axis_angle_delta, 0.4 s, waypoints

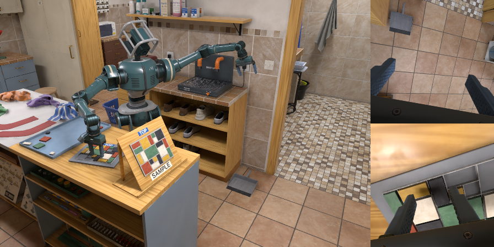R 556 -457 914, 1 0 -100, -74 -67 0, 52. L 417 693 1183, 13 34 -93, 85 45 28, 110. Base. Camera 1971 -665 1756, -79 43 -44, 48 88 0

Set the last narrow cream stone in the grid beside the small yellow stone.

right position: -9.0 -7.5 0.2; rotation: 0.01 0.01 -1.00 17.6; gripper: 4.5
left position: 0.0 0.0 0.0
base: 0.0 0.0 0.0
